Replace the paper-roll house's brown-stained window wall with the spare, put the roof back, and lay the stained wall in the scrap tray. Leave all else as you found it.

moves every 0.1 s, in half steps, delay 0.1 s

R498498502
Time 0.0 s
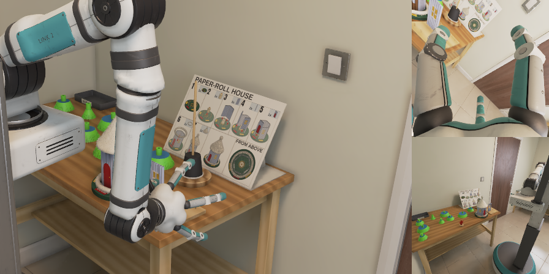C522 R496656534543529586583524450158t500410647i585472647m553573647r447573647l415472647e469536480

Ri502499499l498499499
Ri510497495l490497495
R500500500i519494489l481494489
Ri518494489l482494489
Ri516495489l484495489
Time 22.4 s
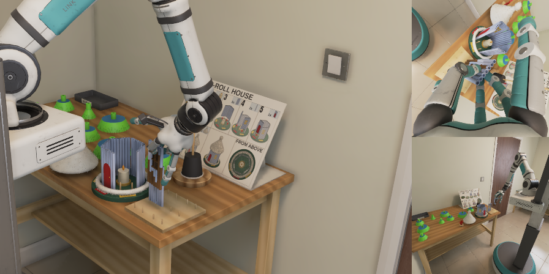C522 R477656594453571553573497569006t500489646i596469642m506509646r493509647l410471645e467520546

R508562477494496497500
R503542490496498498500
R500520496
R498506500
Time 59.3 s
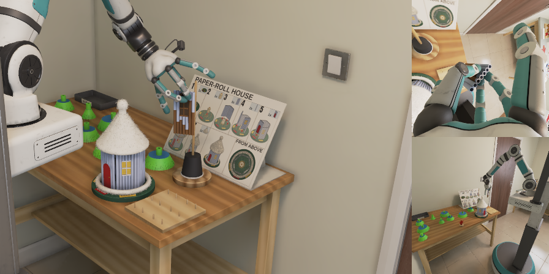C522 R490623632567572484476500403006t500488647i589471645m507509647r494509647l410471645e420506575

B515532499
B517536499
B519541499
B521546499
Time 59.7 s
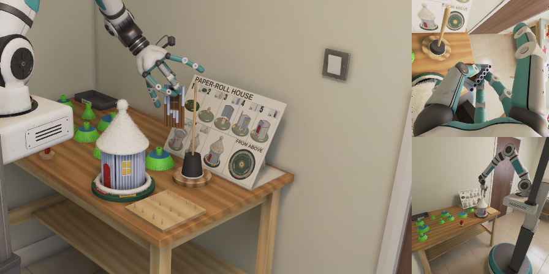C522 R480623648567572483476500403006t500488647i589471645m507509647r494509647l410471645e411506590

B523550498
B525553498
B527556499
B528559499
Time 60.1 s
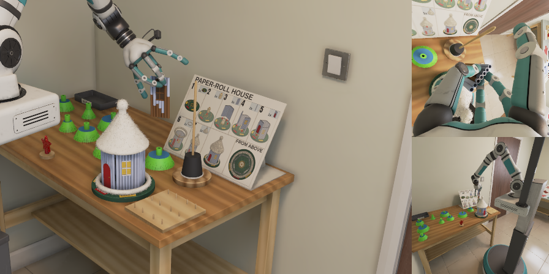C522 R469623667567572483476500403006t500488647i589471645m507509647r494509647l410471645e398506612

B529562498
B530563498
B530564498
B530564498
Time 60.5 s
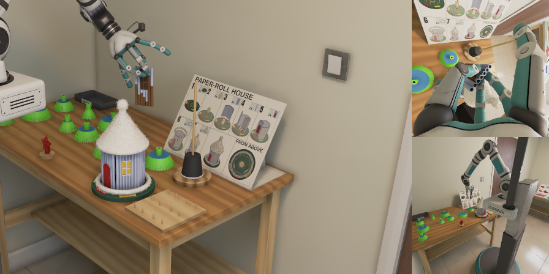C522 R454623694567572483475500403006t500488647i589471645m507509647r494509647l410471645e383506639

B530564498
B530564499
Rt500511494m495494496r505491495 B530563498
B529561498
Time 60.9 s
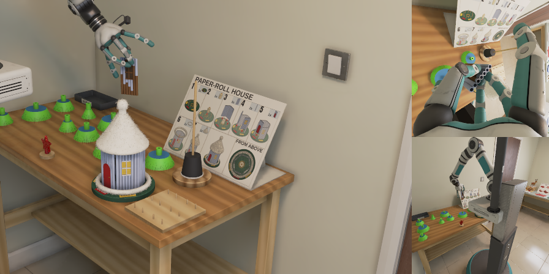C522 R438623720567572482475500403006t500488647i589471645m507509647r493509647l410471645e367506666

B527558498
B526556499
B525553499
B523549499
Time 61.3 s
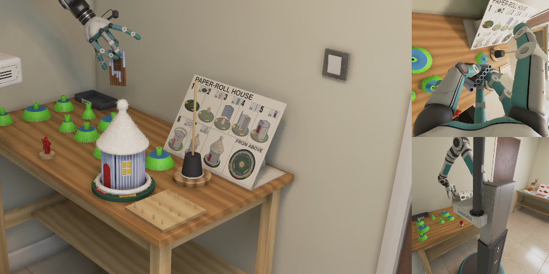C522 R423623746567572482474500403006t500489647i589471645m506509647r493509647l410471645e354505689

B521544499
B519540499
B516535499
B514530499
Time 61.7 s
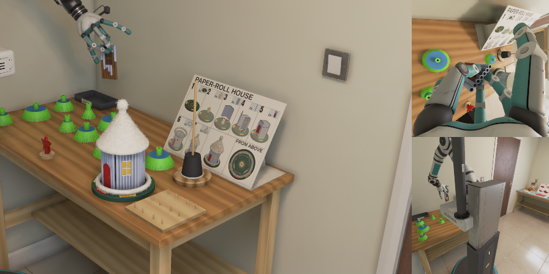C522 R415624761567572482474500404006t500489647i589471645m506509647r493509647l410471645e344505707

B512524499
B509519499
B506513499
B503507500
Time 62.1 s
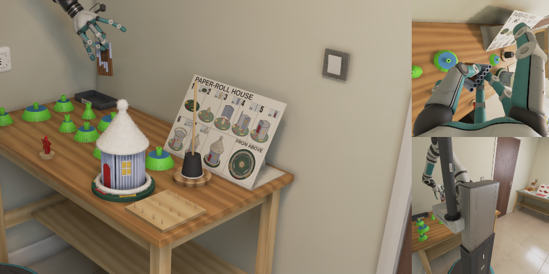C522 R411624769567572481473500404006t500489647i589471645m506509647r493509647l410471645e339505715

hold
hold
hold
hold
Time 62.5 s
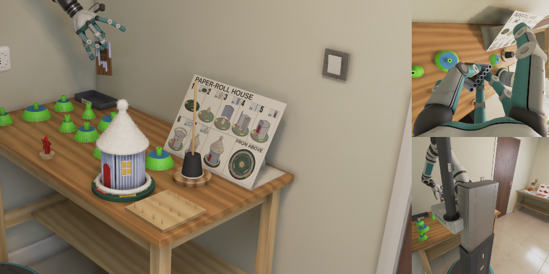C522 R411623769567572482474500404006t500489647i589471645m506509647r493509647l410471645e339506715

Rm496493496r506491494
hold
hold
hold
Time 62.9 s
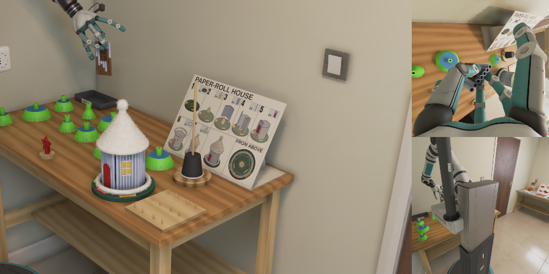C522 R411623770567572482474500404006t500489647i589471645m507509647r493509647l410471645e339506716

R496502515505492506500
R490506537509484513500
R482514560514476521500
R476524577519468524500
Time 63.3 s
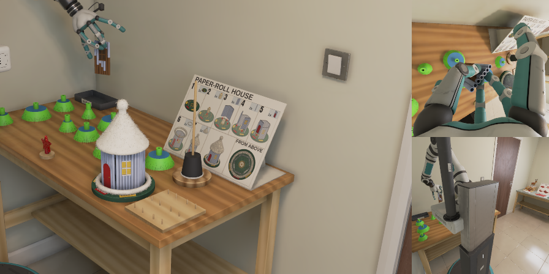C522 R408626778561579493484504401006t500489647i589471645m507509647r493509647l410471645e339505715

R473530587523462526500
R470534594525460524500
R466538596526458521500
R466540594528458517500
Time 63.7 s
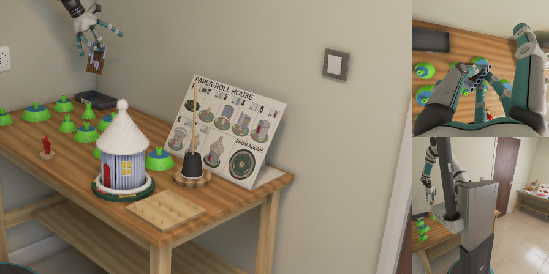C522 R401634800544587523512520403006t500489647i589471645m507509647r493509647l410471645e341509719

R474534573525466511500
R483528552521476508500
R486524542517480506500
R484526540517480504500
